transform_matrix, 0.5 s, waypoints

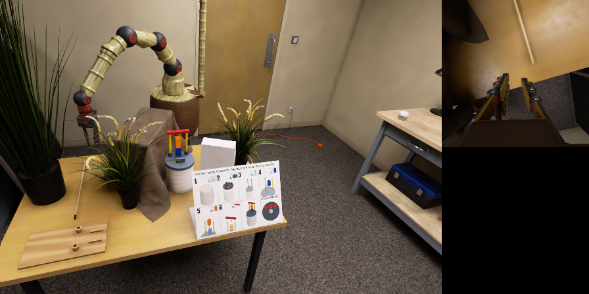R 642 -285 121, -1 1 -100, 18 -98 -1, 28. Base. Camera 1749 576 943, -84 -9 -54, -16 98 7
matrix: 0.983 0.183 -0.005 0.642 0.183 -0.983 0.005 -0.285 -0.004 -0.006 -1.000 0.121; gripper: 0.028
base: 0.000 0.000 0.000

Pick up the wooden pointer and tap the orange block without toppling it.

matrix: 0.892 0.451 0.002 0.719 0.451 -0.892 0.000 -0.318 0.001 0.001 -1.000 0.111
